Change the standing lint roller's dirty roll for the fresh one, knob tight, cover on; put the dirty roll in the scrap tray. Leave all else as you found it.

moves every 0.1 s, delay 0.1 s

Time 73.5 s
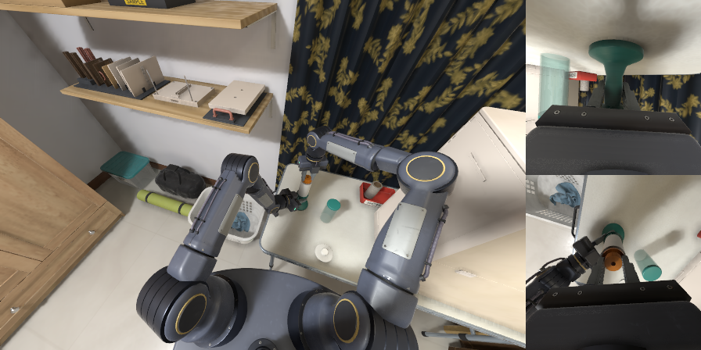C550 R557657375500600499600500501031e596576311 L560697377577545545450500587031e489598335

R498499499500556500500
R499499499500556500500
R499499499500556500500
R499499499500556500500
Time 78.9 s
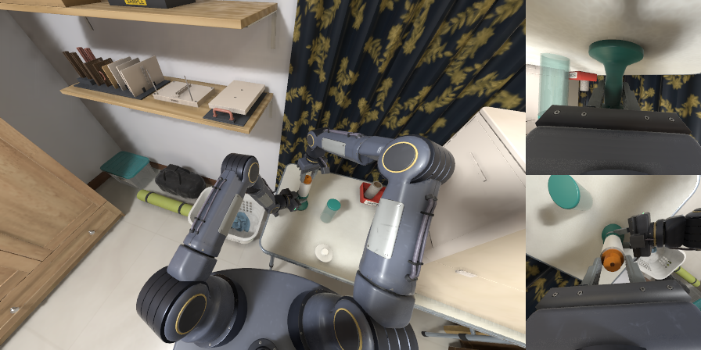C550 R556657375500600500411500454044e579562309 L560697377577545545450500587031e490598335

R499499499500442500500
R499500499500441500500
R499499499500440500500
R500500499500440500500
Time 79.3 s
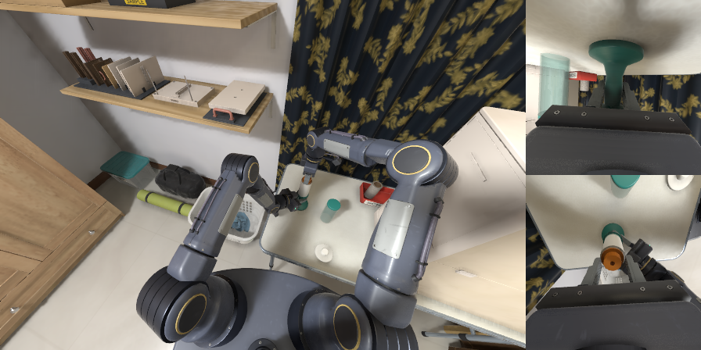C550 R556657375500600500475500403044e585566309 L560697377577545545450500587031e490598335

R500499499500440500500
R500499499500442500500
R500499499500441500500
R500500499500441500500
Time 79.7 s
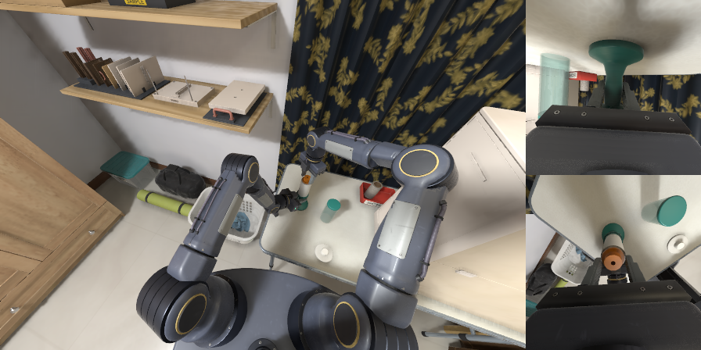C550 R557657375500600500558500419044e590570310 L560697377577545545450500587031e490598335

R499500499500442500500
R500499499500441500500e511513503
R499499499500440500500
R500500499500444500460
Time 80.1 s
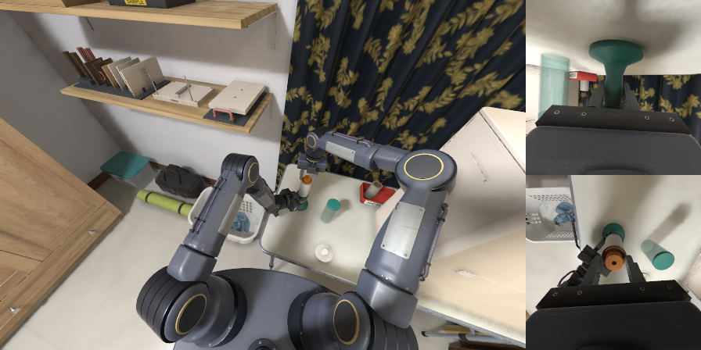C550 R557657375500600499599500490044e594574311 L560697377577545545450500587031e490598335

R500500499500465500460
R500499499500486500460
R499499500
R499499500500500500460
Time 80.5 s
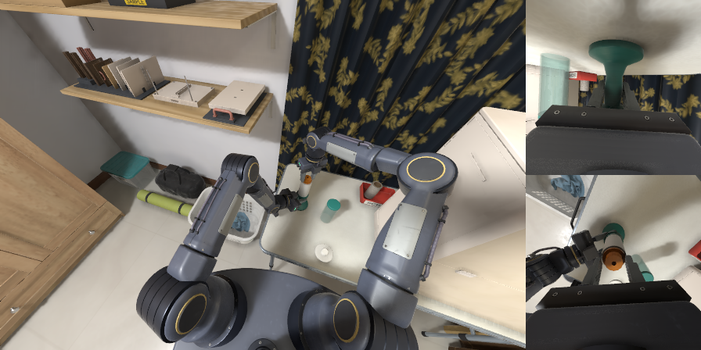C550 R557657375501600499595500532035e596577311 L560697377577545545450500587031e490598335

R498499499500500501469
hold
hold
R498499499500523500500
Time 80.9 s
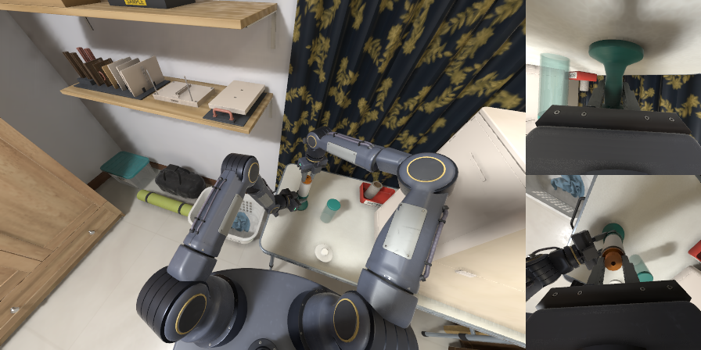C550 R557657375500600500595500532030e596577311 L560697377577545545450500587031e490598335

R498500499500545500500
R498500499500556500500
R498500499501555500500e493493499
R498500499501557500500
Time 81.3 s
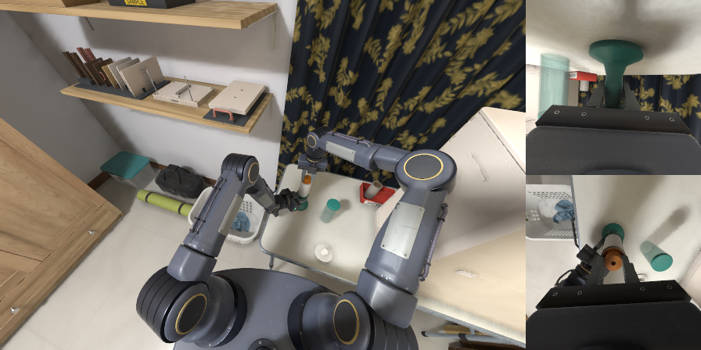C550 R557657375500600499596500472030e594574311 L560697377577545545450500587031e490598335

R499500499500556500500
R499500499500555500500
R499500499500556500500
R499500499500556500500
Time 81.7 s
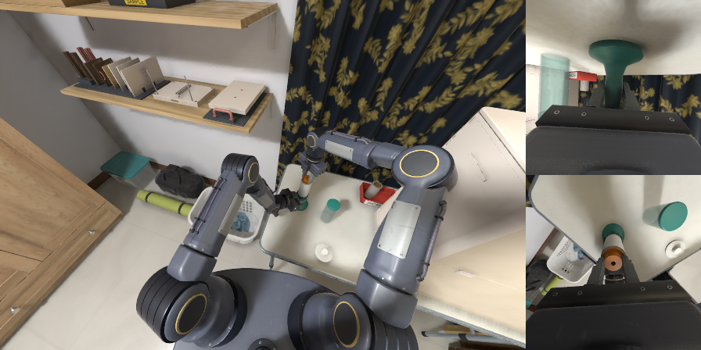C550 R557657375500600500546500411030e591570310 L560697377577545545450500587031e490598335

R499500499500555500500
R499500499500555500500
R499500498500555500500
R499500498500555500500e491495500
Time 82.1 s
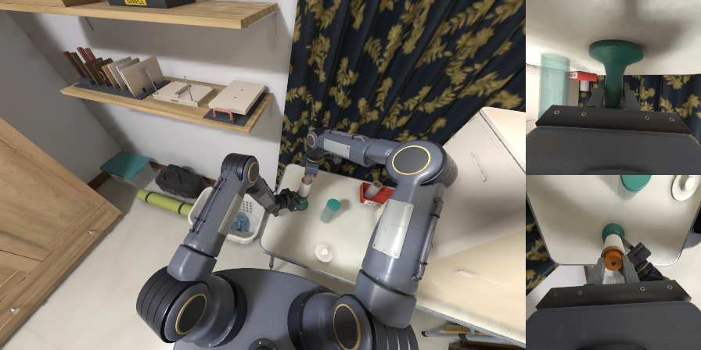C550 R557657375500600500468500405030e586566310 L560697377577545545450500587031e490598335

R499500498500556500500
R499500498500554500500
R499500498500554500500
R499500498500556500500
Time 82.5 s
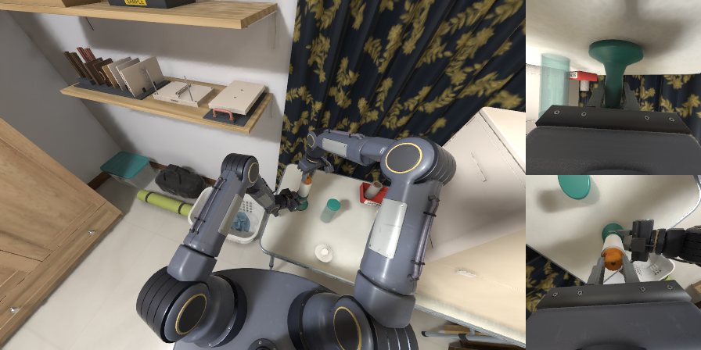C550 R557658375500600500410500457030e581564309 L560697376578545545450500587031e489598335

R499500498500556500500
R499501498500556500500
R499501498500556500500
R499501498500555501500
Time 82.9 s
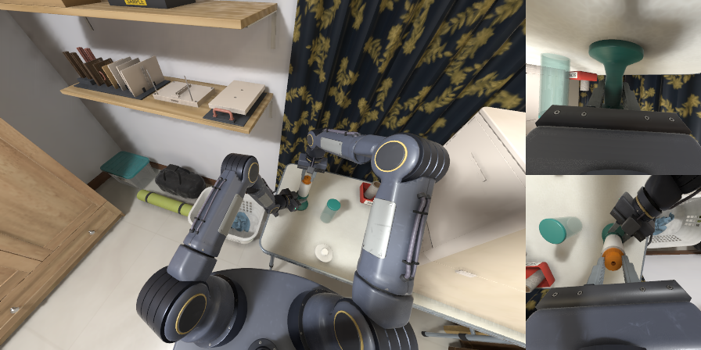C550 R557658375500600501407500536030e575561309 L560697377577545545450500587031e489598336

R499501498499555501500
R498501498499555500500
R498501498500556500500
R498501498500555500500
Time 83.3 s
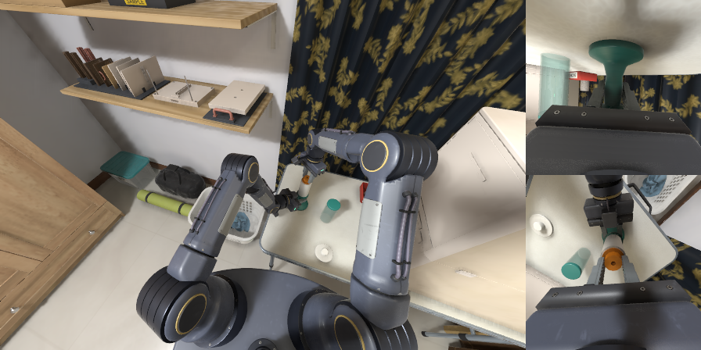C550 R557658375501600500462500592030e568559308 L560697377577545545450500587031e489598335

R498501498500554501500e487500501
R498501498500556501500
R498501498500556501500
R498501499500556500500
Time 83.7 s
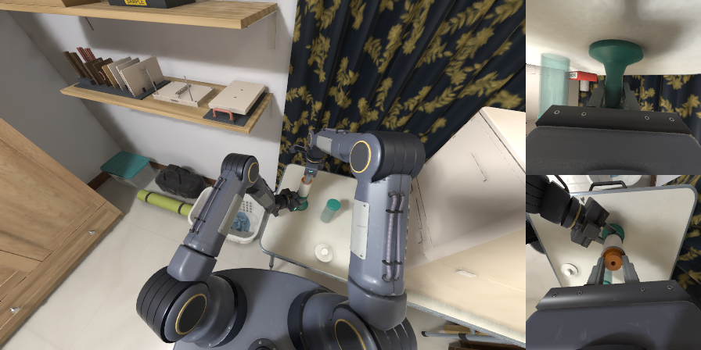C550 R557658375500600500540500592030e562558308 L560697377577545545450500587031e489598335

R498501499500555500500
R498501499500556501500
R498501499500552501500
R498501499500533500500
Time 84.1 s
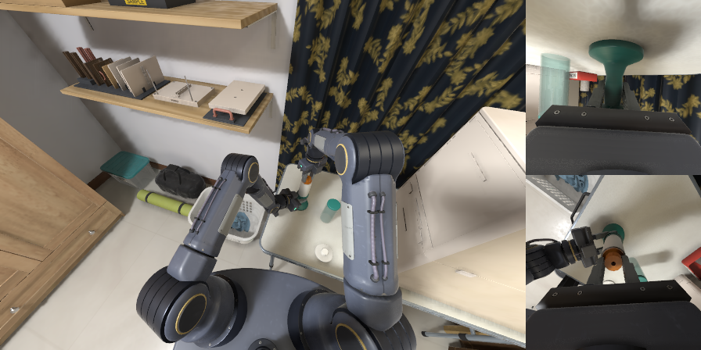C550 R557658375500600500593500537031e554558308 L560697377578545544451500587031e490598335

R499501498500514500500
hold
hold
R499501498499501500524
